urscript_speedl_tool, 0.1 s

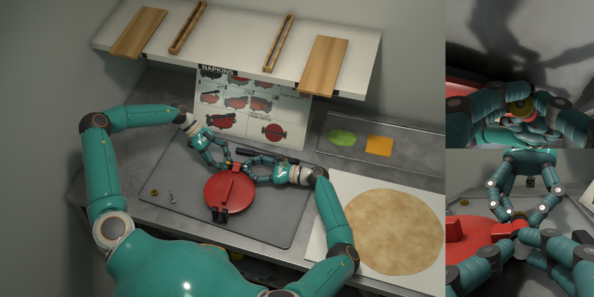R -13 1329 972, -95 10 30, 30 0 95, 5, tips 0 -13 145, 12 7 145, -12 13 146. L -90 1332 997, 62 68 -40, 50 5 87, 12, tips 0 20 145, 12 1 141, -12 -19 146. Base. Camera 1374, -6 78 62, 100 7 0

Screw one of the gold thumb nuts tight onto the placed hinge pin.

speedl(in_tool([0.000, 0.000, 0.000, 0.00, 0.00, 0.00]), a=5) # right
rq_move(255) # right
set_thumb([0.000, 0.000, 0.000]) # right
set_index([0.000, 0.000, 0.000]) # right
set_middle([0.000, 0.000, 0.000]) # right
speedl(in_tool([-0.003, 0.003, -0.003, 0.36, -0.15, -0.37]), a=5) # left
rq_move(201) # left
set_thumb([0.000, 0.019, 0.000]) # left
set_index([0.000, -0.032, 0.015]) # left
set_middle([0.000, 0.000, 0.000]) # left
set_base([0.000, 0.000, 0.00])
